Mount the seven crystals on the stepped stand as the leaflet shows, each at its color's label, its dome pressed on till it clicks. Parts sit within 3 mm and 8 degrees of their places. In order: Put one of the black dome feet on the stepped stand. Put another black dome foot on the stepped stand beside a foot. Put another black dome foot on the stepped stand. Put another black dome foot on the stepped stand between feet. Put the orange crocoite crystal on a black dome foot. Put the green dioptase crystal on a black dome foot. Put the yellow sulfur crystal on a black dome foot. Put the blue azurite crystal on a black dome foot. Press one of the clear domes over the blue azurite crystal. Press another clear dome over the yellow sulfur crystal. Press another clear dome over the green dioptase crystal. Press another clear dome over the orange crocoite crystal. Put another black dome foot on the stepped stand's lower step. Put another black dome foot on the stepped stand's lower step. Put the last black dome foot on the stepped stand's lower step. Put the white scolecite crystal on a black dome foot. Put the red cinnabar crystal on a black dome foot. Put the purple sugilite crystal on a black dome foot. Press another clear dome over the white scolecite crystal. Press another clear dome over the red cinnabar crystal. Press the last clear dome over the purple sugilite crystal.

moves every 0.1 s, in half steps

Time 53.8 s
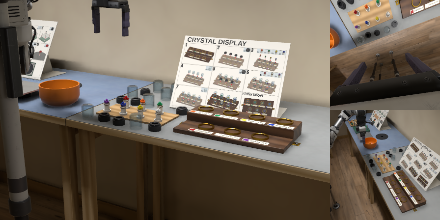C517 R458554636500600499580500440110e380522671

R500500500500500500460
R497508508500502500460
R493522520500506500460
R487542538500510500500
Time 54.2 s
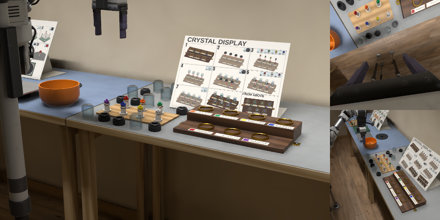C517 R458556638500600499579500439097e379524672

R482560551500514500467
R478572556500514500500e451540506
R476578559500514500500e442528497
R477580558502516501500e450536500
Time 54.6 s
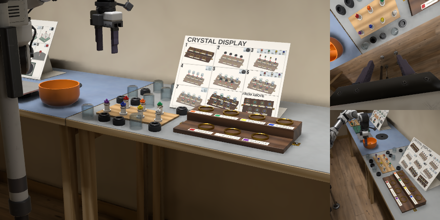C517 R453572650500600499572499430064e370533673

R481584556501516498500e458550503
R482590551501516498500e456532495
R481592548500516500500e462528494
R483592542502516501500e473538500
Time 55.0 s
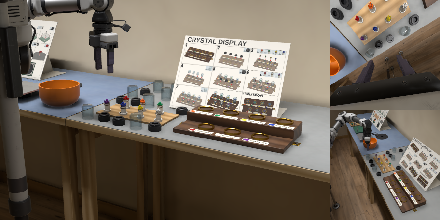C517 R449589660500600499564499423064e361541673

R487596538502514501500
R490598530501514498500
R490598523501514498500
R494588515501514498500
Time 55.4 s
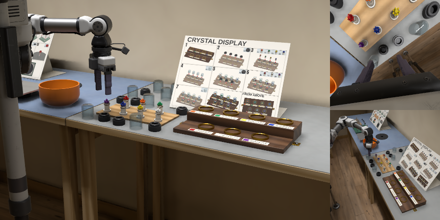C517 R447612667500600500554500416064e357552674

R498576509502512501500
R499556504502508501500
R499538502
R499522502
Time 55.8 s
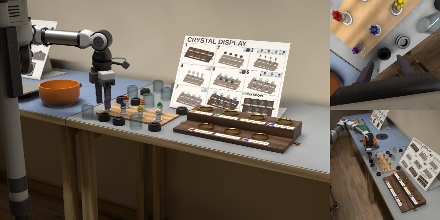C517 R446623667500600500550500413064e357559674

R500512500
R500506500
hold
R500500500
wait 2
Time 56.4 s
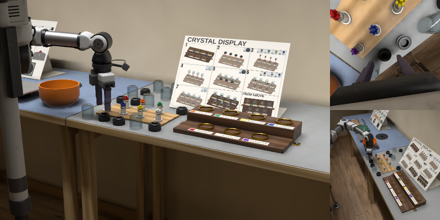C517 R446624667500600500550500413064e357559674

R500512500
R500528503
R500536503
R500534503
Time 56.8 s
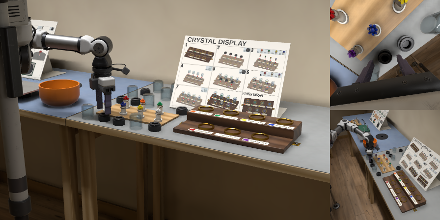C517 R446629668500600500550500413064e357562674

R500526500
R500520500
R500512500
hold
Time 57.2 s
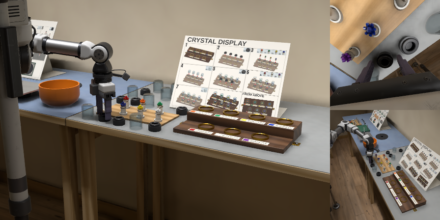C517 R446633668500600500550500413064e357564675

hold
R500500500500500500476
hold
hold
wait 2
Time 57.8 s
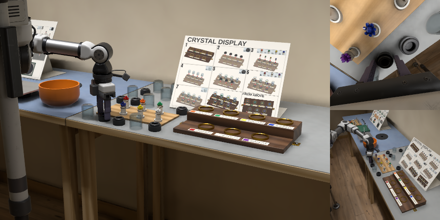C517 R446633668500600500550500413051e357564675

hold
hold
R500488500
R500468500500500500496
R508446499500496500500
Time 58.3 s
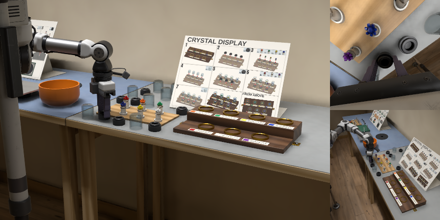C517 R446632668500600500550500413043e357562674

R524428498500492500500
R552426497500490500500
R580434497500486500500
R601450496498484499500e601484526
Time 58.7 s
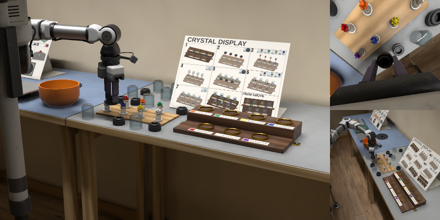C517 R456616667500600500556500417043e367555678

R611464496498482499500
R614478495500482500500
R615484496501482498500
R615486496501482498500
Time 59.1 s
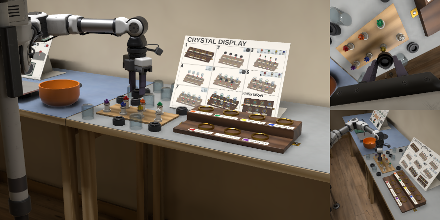C517 R480610667499600500567500425043e391552681

R615486496501484498500
R615486496501484498500
R615486496500482497500
R615486496500482497500
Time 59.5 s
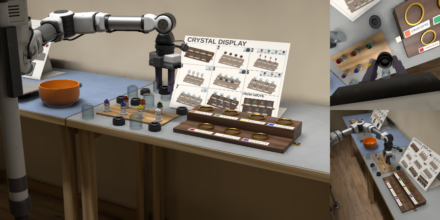C517 R501608666499600500574500433043e415551677

R616486499501482498500
R611488498501482498500
R607492498501484498500
R593500500501486498500
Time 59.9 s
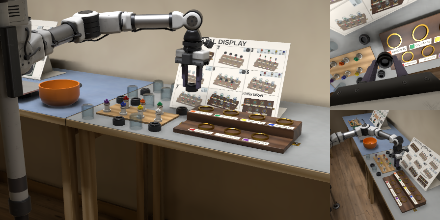C517 R527605665500600499583500445043e438550667

R573512500501488498500
R546522502501490498500
R520528503
R503522502
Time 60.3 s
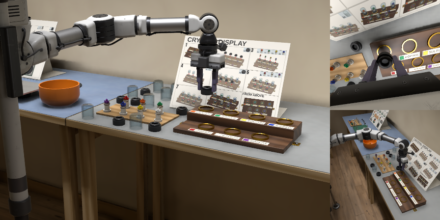C517 R538609665500600500587500450043e448553660

R499514502
R499506502
hold
hold
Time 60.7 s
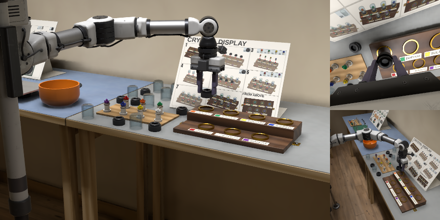C517 R538610665500600500587500450043e448554661

R499504502
R499524502
R498546503
R499552502
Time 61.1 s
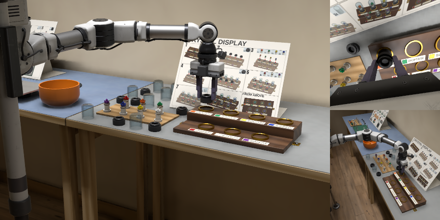C517 R538617665500600500587500450043e448556661

R499544502
R500532500
R500520500
hold
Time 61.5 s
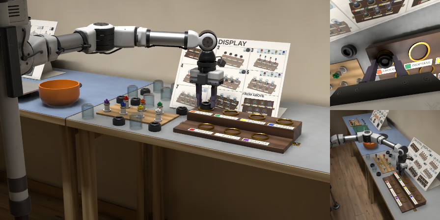C517 R538622665500600500587500450043e447559661

hold
R500504500500500500519
hold
hold
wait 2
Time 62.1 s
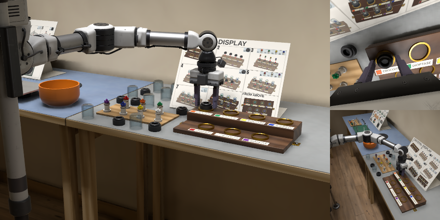C517 R538623665500600500587500450062e447560661

hold
R500496500
R500480500
R497462498
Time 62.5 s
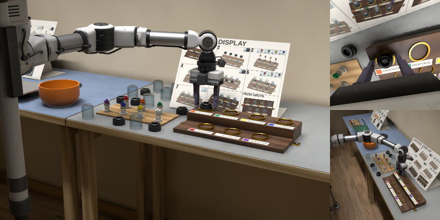C517 R538622665500600500587500450062e447559661

R482450491
R464450481
R446464472
R436480469
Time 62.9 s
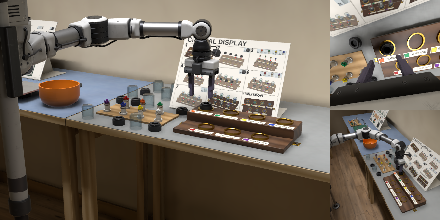C517 R531612662501600500587500450062e441553666

R431494466
R432500467
R446504472
R463504482
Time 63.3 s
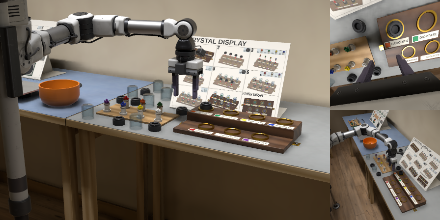C517 R518611655501600500587499450062e429552672

R483502490
hold
hold
hold
B500499501
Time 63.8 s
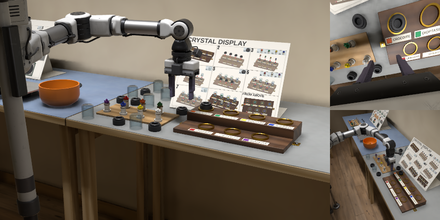C517 R515612654500600500587500450062e427552673

B501496503
B502491506
R500502500 B503486509
B504481512
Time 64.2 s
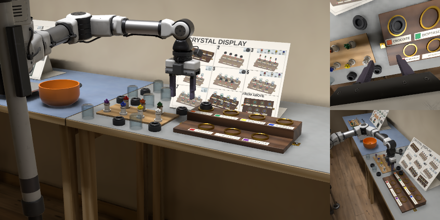C517 R516612655500600500587500451062e428552673

B505476515
B506472518
B507469521
B508466523
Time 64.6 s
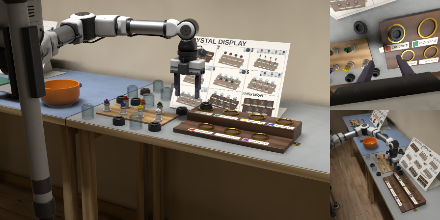C517 R521612658500600500590500456062e432552672

B509463525
B510460526
B510458527
B510456528
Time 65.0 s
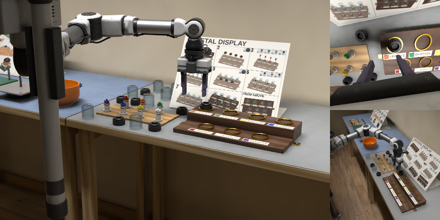C517 R528612664500600500593500463062e438552671

B510456529
B511455530
B511456530
B511456529
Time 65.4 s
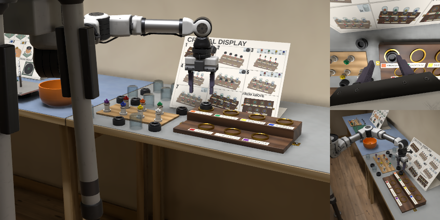C517 R534612671500600500596500471062e444552670

B510458528
B509460527
B509462525
B508465523
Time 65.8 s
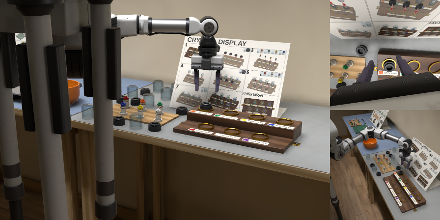C517 R540612678500600500598500479062e450552670

B507468521
B506472519
B506475516
B505480513
